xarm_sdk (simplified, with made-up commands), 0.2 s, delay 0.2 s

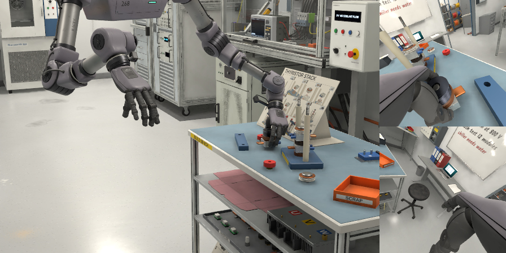R 502 -368 313, 0 0 -100, 100 0 0, 96, tips 15 -12 123, 26 105 124, 5 106 125, -16 106 122, -40 102 103. L 308 470 28, -13 -22 -97, -85 52 -1, 46, tips 15 -17 124, 23 -78 126, 5 -78 126, -12 -43 56, -28 -40 51. Base. Camera 1616 -1283 657, -69 68 -25, 71 71 -1
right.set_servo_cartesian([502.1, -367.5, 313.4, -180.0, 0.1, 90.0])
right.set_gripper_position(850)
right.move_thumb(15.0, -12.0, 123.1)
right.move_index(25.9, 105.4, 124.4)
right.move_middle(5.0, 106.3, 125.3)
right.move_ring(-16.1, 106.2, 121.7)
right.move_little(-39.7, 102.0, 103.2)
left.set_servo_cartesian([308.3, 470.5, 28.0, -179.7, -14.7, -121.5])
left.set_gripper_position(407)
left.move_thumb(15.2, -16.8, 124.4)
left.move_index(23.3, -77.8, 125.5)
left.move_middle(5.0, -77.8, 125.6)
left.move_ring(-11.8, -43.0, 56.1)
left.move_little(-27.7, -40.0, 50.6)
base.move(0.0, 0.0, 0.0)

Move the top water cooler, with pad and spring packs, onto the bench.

right.set_servo_cartesian([502.4, -367.4, 313.4, -180.0, 0.0, 90.0])
left.set_servo_cartesian([309.0, 471.1, 16.6, -180.0, -14.4, -121.6])
left.set_gripper_position(276)
left.move_thumb(18.8, -48.2, 116.2)
left.move_index(22.4, -60.6, 122.4)
left.move_middle(5.0, -61.9, 121.1)
left.move_ring(-11.7, -43.1, 56.1)
left.move_little(-27.5, -40.1, 50.5)
base.move(0.2, 0.0, 0.0)
